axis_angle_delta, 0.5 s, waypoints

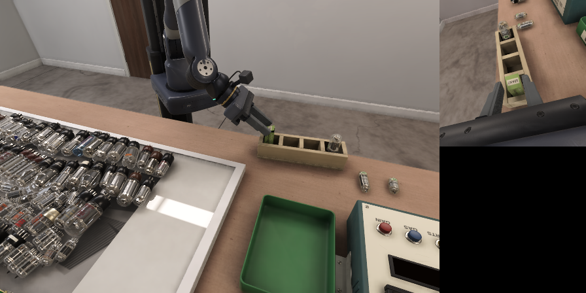R 561 52 89, 52 59 -62, 75 -66 0, 35. Camera 998 -306 468, -70 34 -63, 46 89 -3

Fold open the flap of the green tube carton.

position: 0.8 0.6 3.2; rotation: -0.75 0.66 0.01 21.0; gripper: 0.0
